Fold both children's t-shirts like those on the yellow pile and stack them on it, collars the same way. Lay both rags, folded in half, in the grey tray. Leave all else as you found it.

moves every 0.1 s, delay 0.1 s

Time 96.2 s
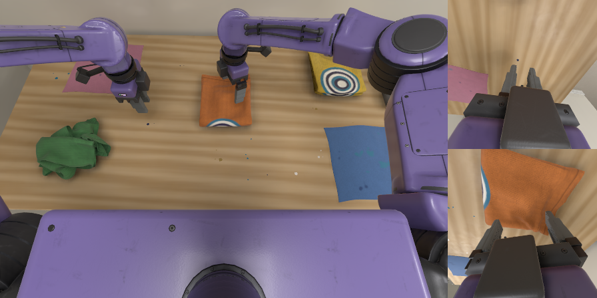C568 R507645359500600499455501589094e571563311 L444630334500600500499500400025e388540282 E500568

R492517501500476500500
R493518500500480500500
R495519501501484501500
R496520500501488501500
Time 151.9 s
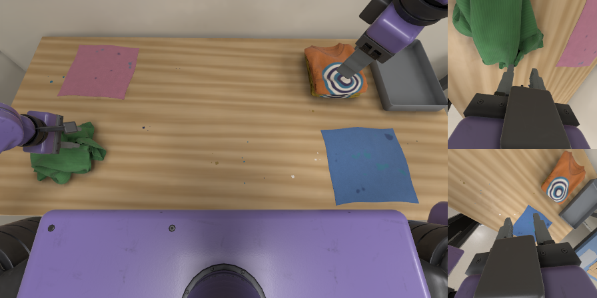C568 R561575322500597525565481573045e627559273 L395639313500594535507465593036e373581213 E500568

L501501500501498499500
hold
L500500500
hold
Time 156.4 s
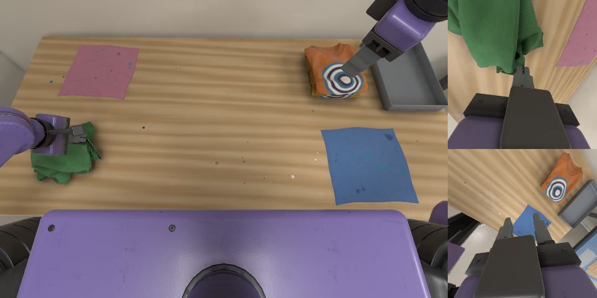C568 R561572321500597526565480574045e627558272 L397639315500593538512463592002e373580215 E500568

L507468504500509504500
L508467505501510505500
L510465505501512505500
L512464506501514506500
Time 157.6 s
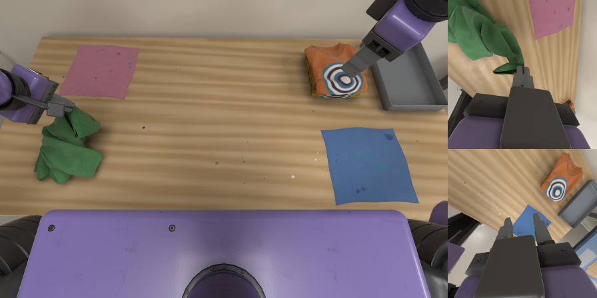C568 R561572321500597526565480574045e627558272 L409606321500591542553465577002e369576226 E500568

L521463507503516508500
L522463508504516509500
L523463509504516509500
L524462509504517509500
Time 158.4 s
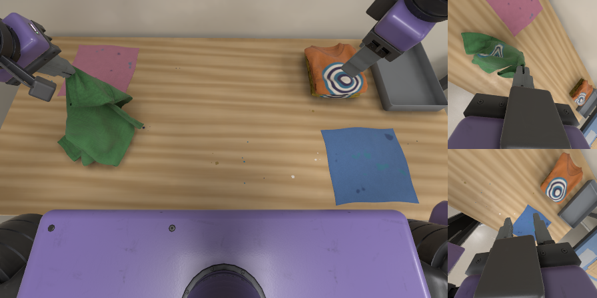C568 R561572321500597526565480574045e627558272 L425581326499586550584474547002e368564246 E500568

L524468509504514507500
L516480506
hold
hold
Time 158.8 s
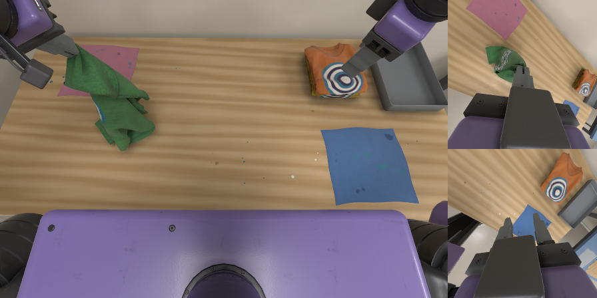C568 R561573321500597526565480574045e627558272 L431573328500585553591478536002e369559252 E500568

hold
hold
hold
hold
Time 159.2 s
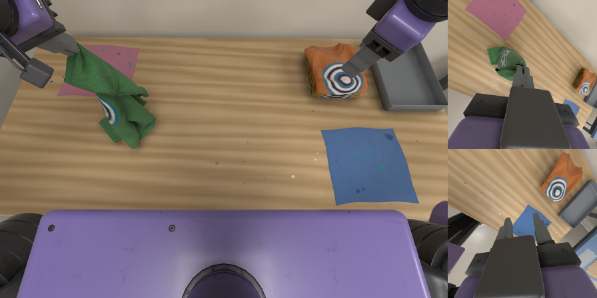C568 R561572321500597526565480574045e627558272 L431573329500585553591478535002e369558253 E500568

hold
hold
hold
hold
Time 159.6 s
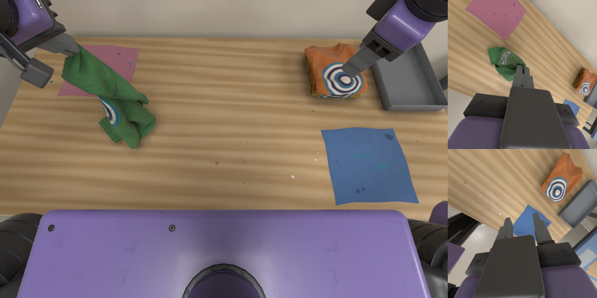C568 R561572321500597526565480574045e627558272 L431573329500585553591478535002e369559253 E500568

hold
hold
hold
hold
hold
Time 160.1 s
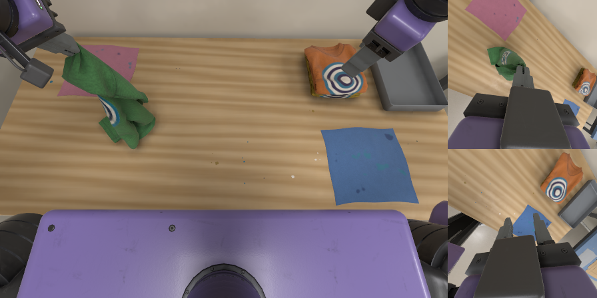C568 R561572321500597526565480574045e627558272 L431573329500585553591478535002e369559253 E500568

hold
hold
hold
hold
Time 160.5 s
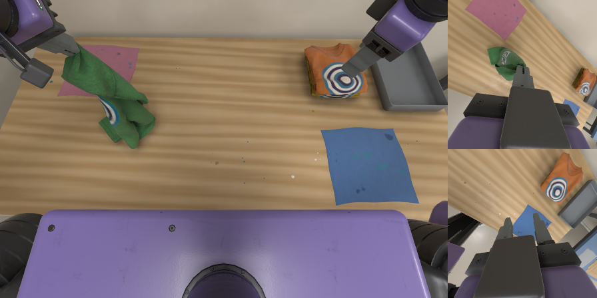C568 R561572321500597526565480574045e627558272 L431573329500585553591478535002e369559253 E500568

hold
L509486502502502502500
L518473504504504503500
L526462506505506505500
L529459506506507505500
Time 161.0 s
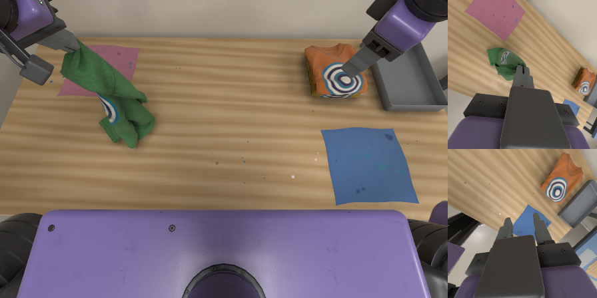C568 R561572321500597526565480574045e627558272 L434568329500583555592479533002e371554257 E500568

L530460506506507505500
L529461506507507505500
L528463506507507504500
L528464505507507504500
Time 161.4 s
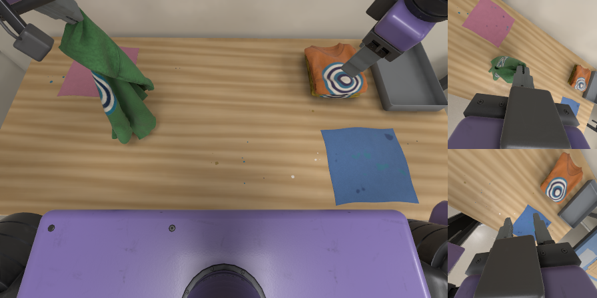C568 R561572321500597526565480574045e627558272 L443555331499580560595482525002e376545265 E500568

L528466505507507505500
L527467505507506505500e519478517
L527470504507506505500e519481517
L526471504506506505500
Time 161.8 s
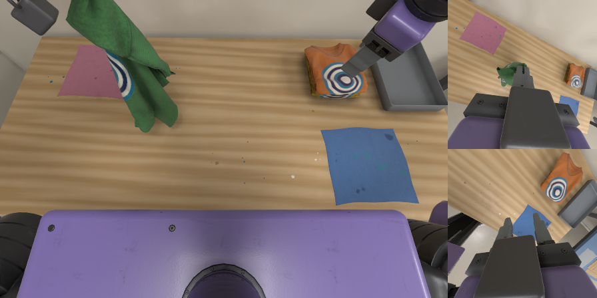C568 R561572321500597526565480574045e627558272 L452544333500575566598486516002e382537270 E500568

R500500500 L526472503506506505500
L526473503506505505500
L526474503507505505500
L526476503507505505500
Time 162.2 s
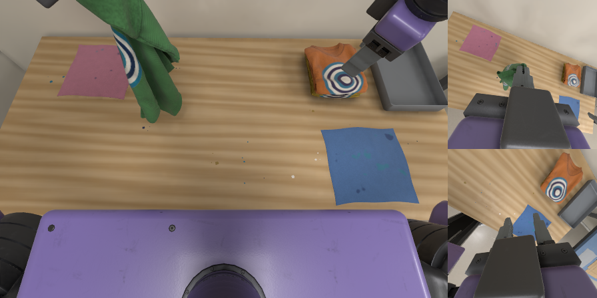C568 R561572321500597526565480574045e627557272 L460536334500571570599490510002e387532273 E500568

L525477503507506506500
L524478503507506505500
L524479502507505505500e519488510
L522481502506505505500
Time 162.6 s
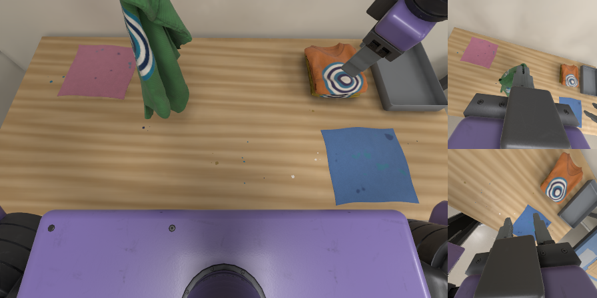C568 R561572321500597526565480574045e627557272 L469528335500565576600496503002e395525276 E500568

L517487501
L509493501503502502500
hold
hold
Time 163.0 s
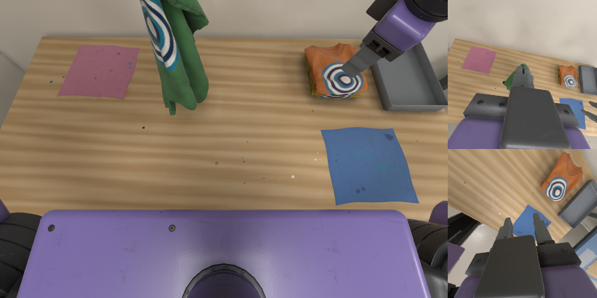C568 R561573321500597526565480574045e627558272 L474524336500562579600500500002e398523278 E500568

hold
hold
hold
hold
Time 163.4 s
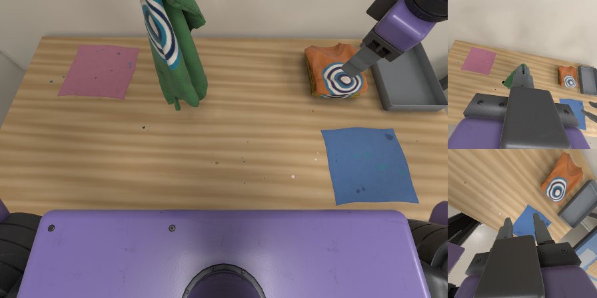C568 R561572321500597526565480574045e627558272 L474524336500561579600500500002e398524278 E500568

E502494
E509473
E518444
E527419
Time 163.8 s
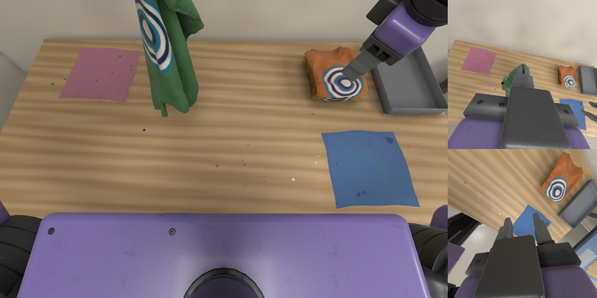C565 R562573319500597526566480572045e628558269 L476525335501561579600500498002e399524279 E501565

E529413
E523430
hold
hold
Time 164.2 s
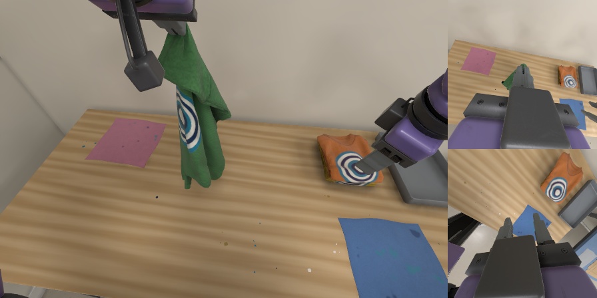C547 R571580307503597526573480565045e631565250 L486531333510561578599500488002e404531284 E507546

hold
hold
hold
hold
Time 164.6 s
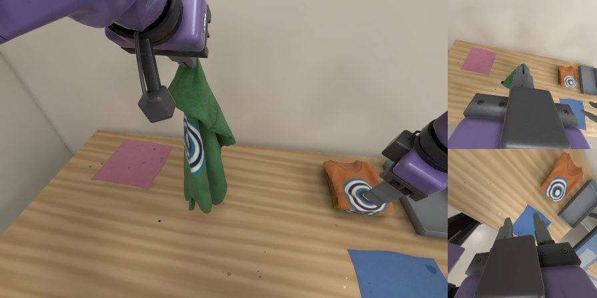C544 R572581305503597526574480564045e631566248 L488532332511561578599500486002e405532285 E508544

hold
hold
hold
hold
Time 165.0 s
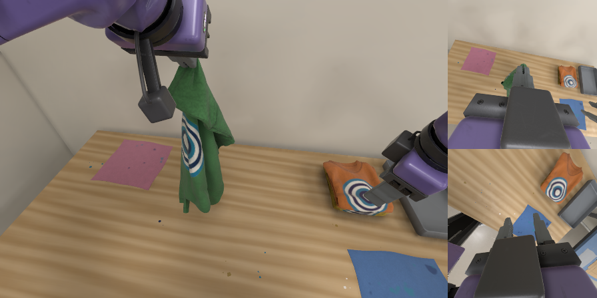C544 R572581305504597526574480564045e631566248 L488532332511561578599500486002e405532285 E508544

hold
hold
hold
hold
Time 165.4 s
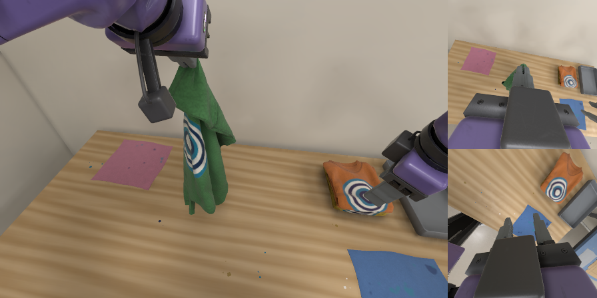C544 R572581305503597526574480564045e631566248 L488532332511561578599500486002e405532285 E508544

hold
hold
hold
hold
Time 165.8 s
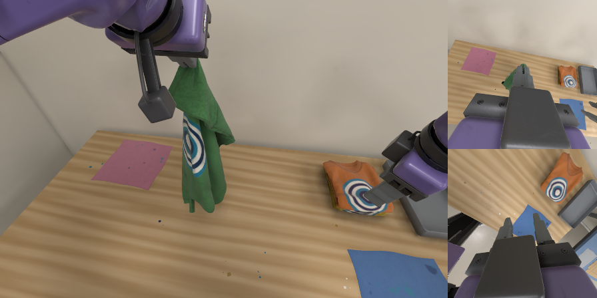C544 R572581305503597526574480564045e631566248 L488532332511561578599500486002e405532285 E508544

hold
hold
hold
hold
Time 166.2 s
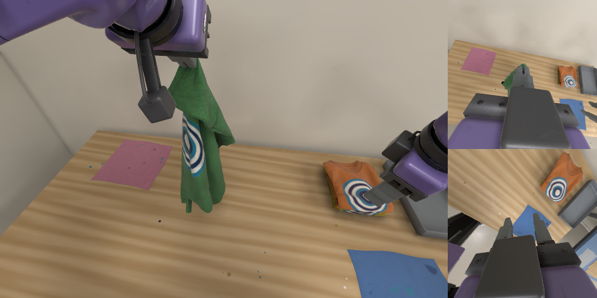C544 R572581305504597526574480564045e631566248 L488532332511561578599500486002e405532285 E508544

hold
hold
hold
hold
R497504502500497503500 L500499499500506500500
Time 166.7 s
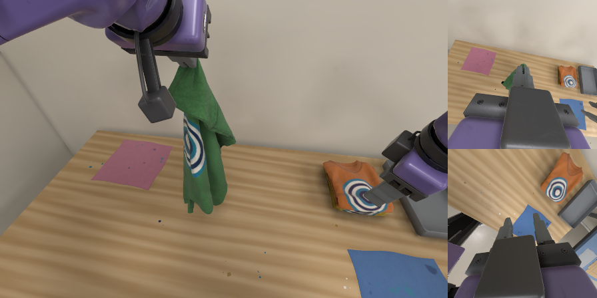C544 R572581305503597526574480564045e631566248 L488532332511561578599500486002e405532285 E508544

R495509504500493506500 L500499498500512500500
R492512505501491509500e504518495 L500499498500517500500
R491513506501490510500 L500499498500519500500
R490513506501490511500 L501498498500519500500e487522507
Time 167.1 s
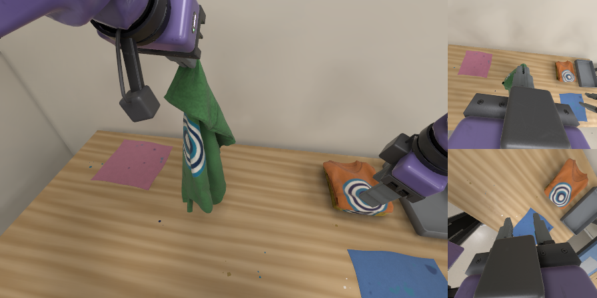C544 R570584307494596526570486570045e632570247 L488532332522561576596500472002e401537286 E508544

R490514506501490511500e504510488 L501498497500519500500
R490514505501490511500 L501498497500519500500
R490513505501490510500 L500498497500519500500
R490512505501490510500 L500498498500519500500
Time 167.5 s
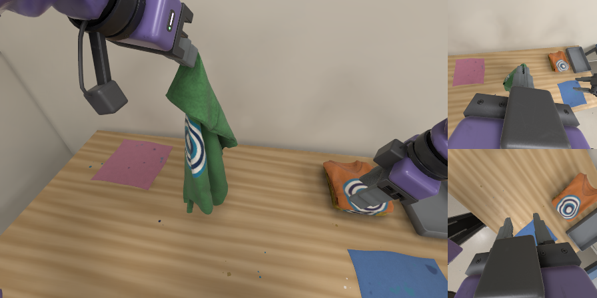C544 R567588309479595525563493578045e633573244 L488531331537562569588500452002e397543288 E508544

R489512506501489510500 L500498498500519500500
R489513506501490511500e502504490 L501499498500519500500
R489513506501490511500 L501499498500519500500
R489513506501490511500 L501499498500519500500e495517505
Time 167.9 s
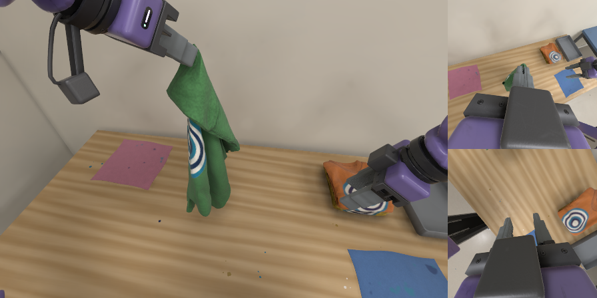C544 R563592310466591523554499584045e634575241 L488531330551562560576501435002e394548289 E508544

R488512506501490511500 L500498497500519499500
R488512506502490511500 L501499497500519499500
R487512507503491512500 L500499498500519500500
R487512506505492512500 L501499498500519500500
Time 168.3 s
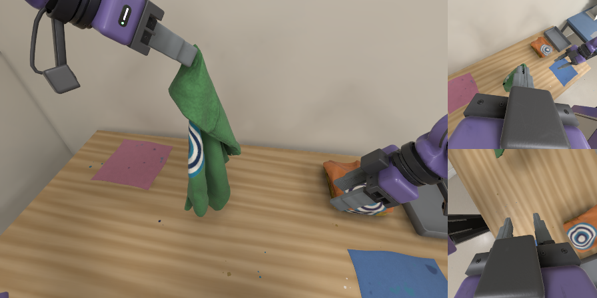C544 R559596312453586519544504590045e635577240 L489530329563562548560500420002e393553290 E508544

R487511506505492513500 L501498497500519500500
R487511506506492513500 L501498497499519500500
R487511507505492513500 L500498497499519500500e501504503
R486511507505492513500 L500499498500519500500
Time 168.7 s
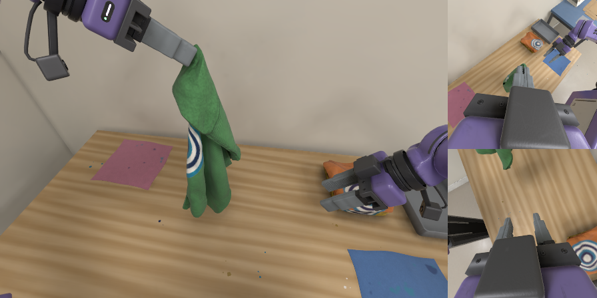C544 R555600315439577519535504594045e635579238 L489530329571562533542500409002e393555291 E508544

R486511507505492513500 L500499498500519500500
R485511506505492513500 L501499498500519500500
R485511506505492513500 L501498497500519500500
R484510506505492513500 L501498498500519499500
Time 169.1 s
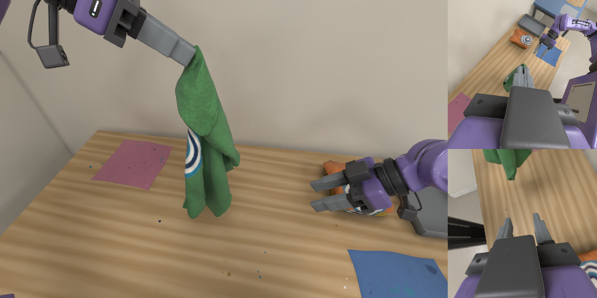C544 R551603316429568517527504596045e635581237 L489530328576562519525500403002e394556292 E508544

R484510507506492513500 L501498498500519499500e506498504
R484510507505492513500 L500499498500519500500
R485510506505492513500 L500498497500518500500
R489507504 L500499498500513500500
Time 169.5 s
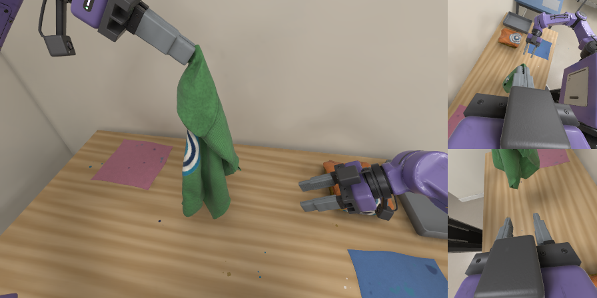C544 R545607319417554513516501599045e634585240 L489529327579562501501500400002e397556295 E508544

hold
R497501501501499502500 L500500499500503500500
hold
L500499499
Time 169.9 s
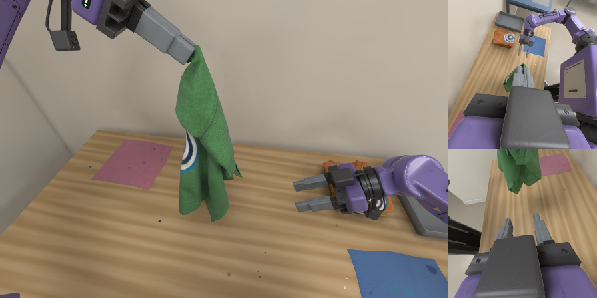C544 R543608319414550512514500599045e633587241 L489529327579562496495500400002e398556296 E508544

hold
hold
hold
hold
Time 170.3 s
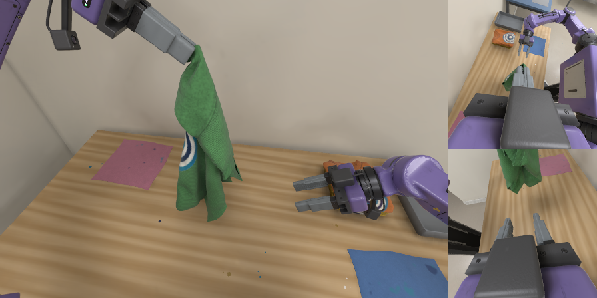C544 R543608319414550512513500599045e633587241 L489529327578562496495500400002e398556296 E508544

hold
hold
hold
hold
hold
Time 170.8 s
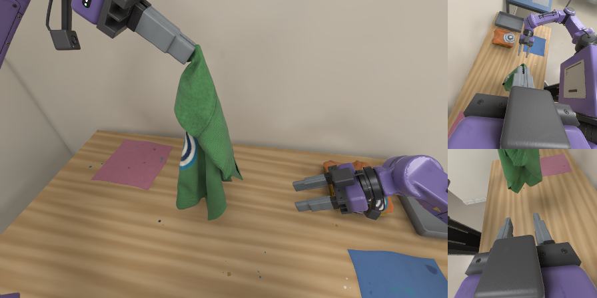C544 R543608319414550512514500599045e633587241 L489529327579562496495500400002e398556296 E508544

hold
hold
hold
hold
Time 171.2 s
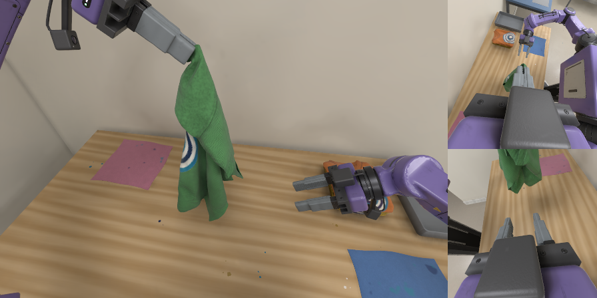C544 R543608319414550512514500599045e633587241 L489529327579562496495500400002e398556296 E508544

hold
hold
hold
hold
R491501503501504503505
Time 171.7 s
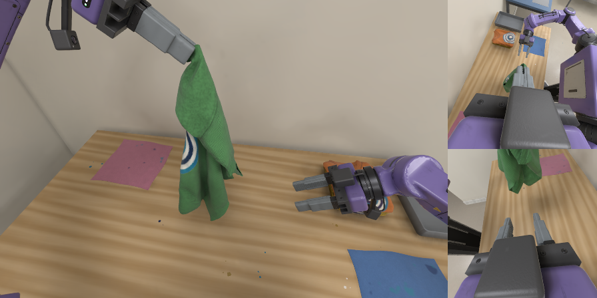C544 R543608319414550512514500599045e633587241 L489529327579562496495500400002e398556296 E508544

R482502507503507506500
R473504510504510509500
R471504512505511510500e497513503
R470504512505511510500e496515505
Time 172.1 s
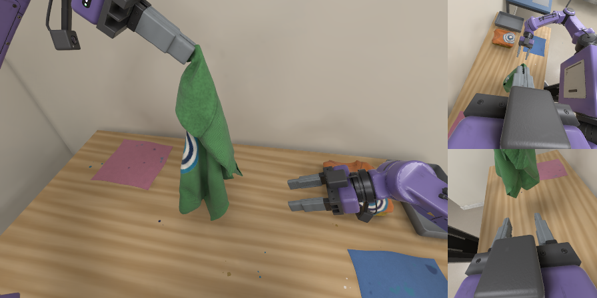C544 R538609322412544519521499598050e633589242 L489529327579562496495500400002e398556296 E508544

R470504512504512510500e495516506
R470504512504512510500 L500500500
R470503512504512511500
R470503512505512511500
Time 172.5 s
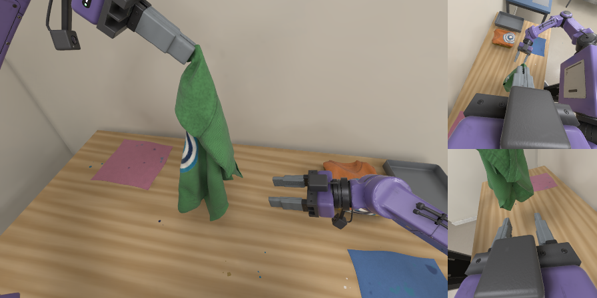C544 R528610326411533532533497594050e631594244 L489529327579562496495500400002e398556296 E508544

R470503512505512511500
R470504513505512510500
R471503512505512510500e491503522
R473503509504510509500e489511518
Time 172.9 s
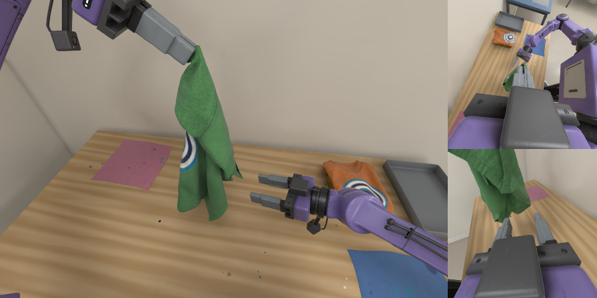C544 R520611329413523544544497590050e629597248 L489529327578562496495500400002e398556296 E508544

R476501506504507508500e486525511
R479501505503506507500e481542502
R480501508504508507500e472559495
R478502511504510509500e460572489
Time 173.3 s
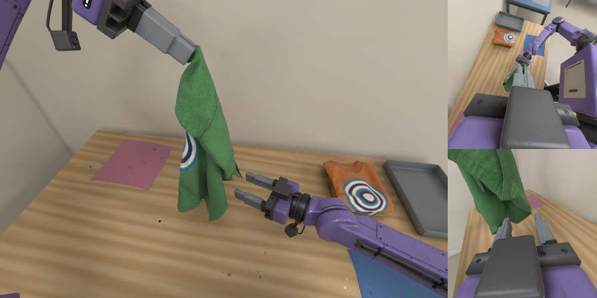C544 R510612332416512553553498585050e623608252 L489529327579562496495500400002e398556296 E508544

R482503511503510508500
R489502508
hold
hold
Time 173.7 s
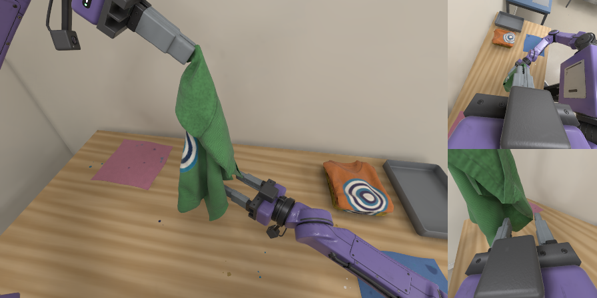C544 R505613335420504561561500580050e613623249 L489529327579562496495500400002e399556296 E508544

hold
hold
hold
hold
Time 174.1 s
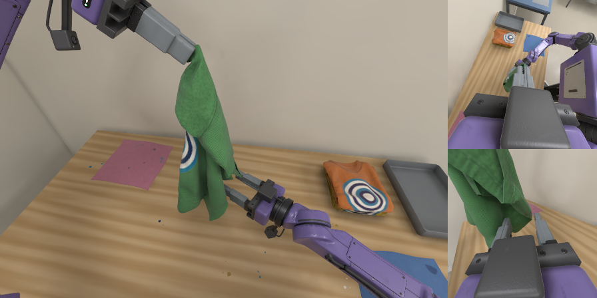C544 R505613335421504561561500579050e613624249 L489529327579562496495500400002e398556296 E508544

hold
hold
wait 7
R499499503
R498498506
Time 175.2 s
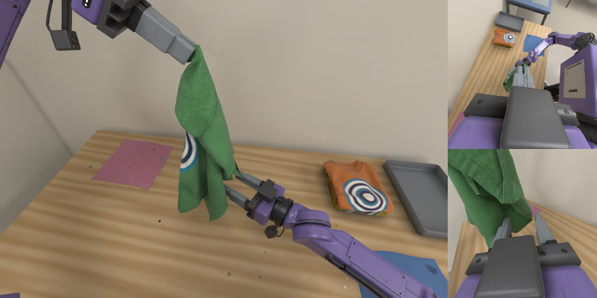C544 R505613335421504561561500579050e613624249 L489529327579562496495500400002e398556296 E508544

R497498509
R495498510
R493499510
R491499511
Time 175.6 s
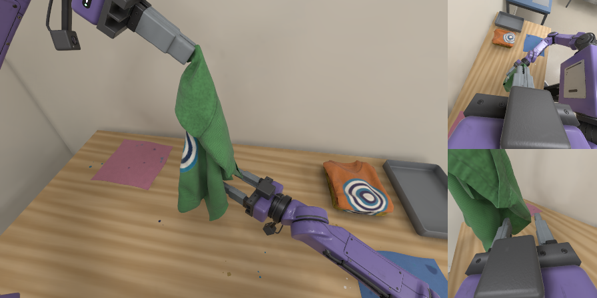C544 R504612338421504561561500579050e611624252 L489529327579562496495500400002e398556296 E508544

R489499511
R486499512
R483500513
R481500512
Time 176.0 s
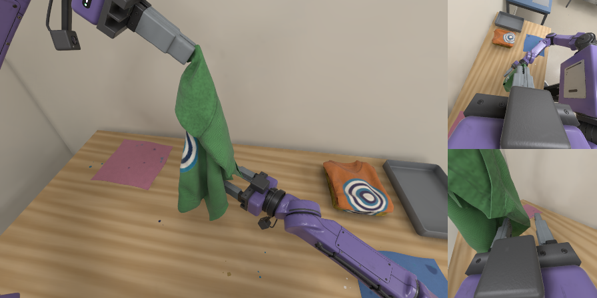C544 R500612341421504561561500579050e607625256 L489529327578562496495500400002e398556296 E508544

R486499509
hold
hold
R500500500
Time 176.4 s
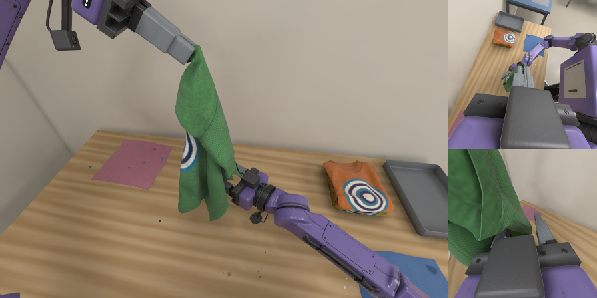C544 R496612344421504561561500579050e603626259 L489529327579562496495500400002e399556296 E508544

R500500500
hold
hold
hold
hold
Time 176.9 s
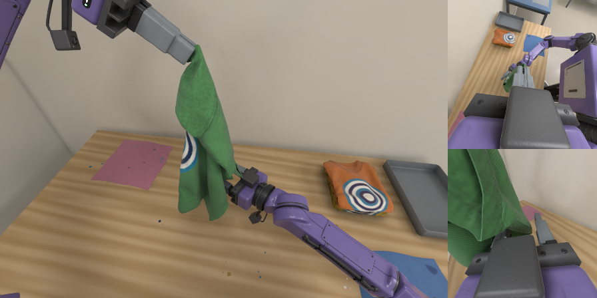C544 R496612344421504561561500579050e603627259 L489529327579562496495500400002e398556296 E508544

R500500500500500500460
R500500500500500500460
R500500500500500500460
R500500499500500500493
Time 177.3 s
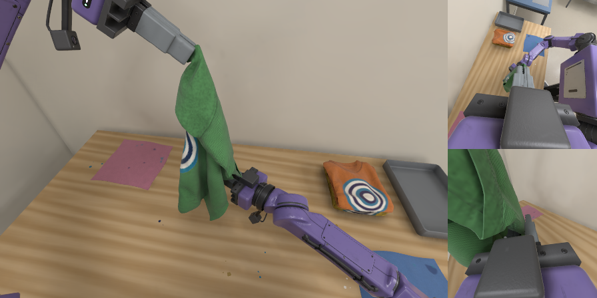C544 R496612344421504561561500579007e603627259 L489529327579562496495500400002e398556296 E508544

hold
hold
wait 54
R501499500 L498500500
R509494499499498498500 L490501502500501499500
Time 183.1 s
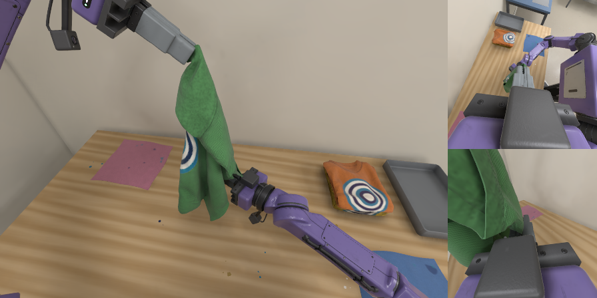C544 R496612344421504561561500579007e603627259 L489529327579562496495500400002e398556296 E508544

R518489497498496496500 L479502503500502498500
R524485495496494494500 L472504505500503498500
R526483494496494493500 L469506506499504498500
R527481494495494493500 L470508506499504498500
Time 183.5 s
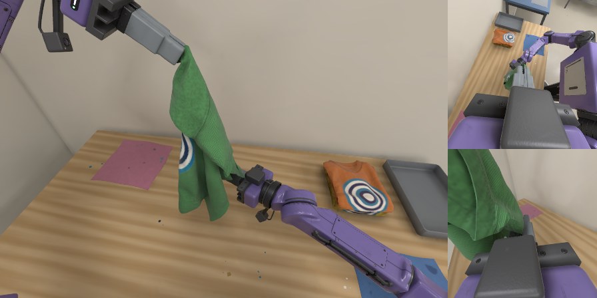C544 R501609343419509558558500582007e613614262 L483530328580560494493500400002e394558293 E508544

R527480494495494493500 L471510506499503498500
R526478494495494493500 L473512505500503498500
R525477494496494493500 L474513505500503498500
R523475493496494493500 L476515504500504498500
